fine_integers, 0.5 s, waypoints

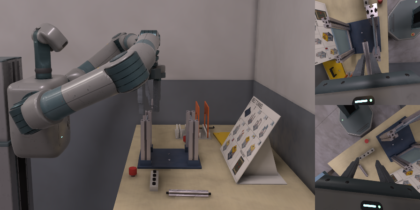R 473 -98 278, 0 0 -100, 68 73 0, 64. L 482 216 246, 18 -1 -98, -98 -1 -18, 19. Base. Camera 519 -1511 580, -1 98 -20, 100 1 0
47349,-9756,27770,-11449,-29235,-16,6393,48232,21577,24633,-21405,21280,-2034,1936,0,0,0

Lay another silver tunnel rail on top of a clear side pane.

47331,-9812,27750,-11456,-29199,82,6393,45318,13346,22833,-20911,21020,-3127,65,56,24,8
